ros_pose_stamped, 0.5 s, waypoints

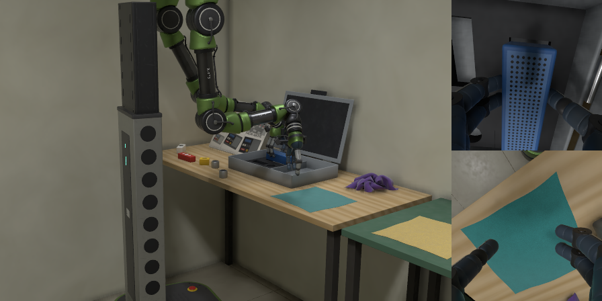R 429 -313 133, 0 1 -100, 26 97 1, 66, tips 0 -42 145, 12 41 147, -12 41 147. L 649 217 60, 0 0 -100, 97 24 0, 44, tips 0 29 144, 12 -32 146, -12 -32 147. Base. Camera -717 -2191 712, 40 89 -23, 91 -41 0
right_pose: {position: {x: 0.4293, y: -0.3132, z: 0.1329}, orientation: {x: 0.131, y: 0.991, z: 0.004, w: 0.002}}
right_gripper: {position: 0.0663}
right_thumb: {thumb_x: 0.0000, thumb_y: -0.0423, thumb_z: 0.1454}
right_index: {index_x: 0.0115, index_y: 0.0411, index_z: 0.1466}
right_middle: {middle_x: -0.0115, middle_y: 0.0411, middle_z: 0.1466}
left_pose: {position: {x: 0.6494, y: 0.2169, z: 0.0605}, orientation: {x: -0.615, y: -0.788, z: -0.001, w: 0.001}}
left_gripper: {position: 0.0436}
left_thumb: {thumb_x: 0.0000, thumb_y: 0.0288, thumb_z: 0.1443}
left_index: {index_x: 0.0115, index_y: -0.0319, index_z: 0.1464}
left_middle: {middle_x: -0.0115, middle_y: -0.0320, middle_z: 0.1465}
base: {forward: 0.0000, left: 0.0000, turn_left: 0.000}

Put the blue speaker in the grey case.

right_pose: {position: {x: 0.4292, y: -0.3132, z: 0.1330}, orientation: {x: 0.131, y: 0.991, z: 0.003, w: 0.003}}
right_gripper: {position: 0.0665}
right_thumb: {thumb_x: 0.0000, thumb_y: -0.0426, thumb_z: 0.1454}
right_index: {index_x: 0.0115, index_y: 0.0414, index_z: 0.1469}
right_middle: {middle_x: -0.0115, middle_y: 0.0414, middle_z: 0.1469}
left_pose: {position: {x: 0.6492, y: 0.2164, z: 0.0475}, orientation: {x: -0.615, y: -0.789, z: 0.000, w: 0.000}}
left_gripper: {position: 0.0289}
left_thumb: {thumb_x: 0.0000, thumb_y: 0.0039, thumb_z: 0.1353}
left_index: {index_x: 0.0115, index_y: -0.0080, index_z: 0.1395}
left_middle: {middle_x: -0.0115, middle_y: -0.0080, middle_z: 0.1395}
base: {forward: 0.0002, left: -0.0001, turn_left: 0.000}
